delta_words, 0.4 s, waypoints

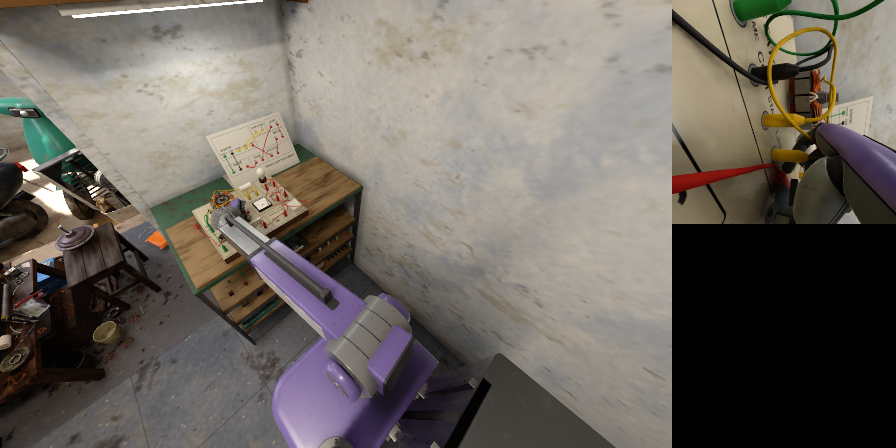R -410 765 717, 47 73 50, -69 -5 72, 0, tips 17 32 104, 20 61 104, 7 32 71, -8 29 65, -17 31 57. Base. Head -42 50. Camera 1673, 0 76 65, 100 0 0

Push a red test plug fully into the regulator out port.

R up 5 tipaway 0 open 7t500497500i498505501m500504515r499503512l499501512
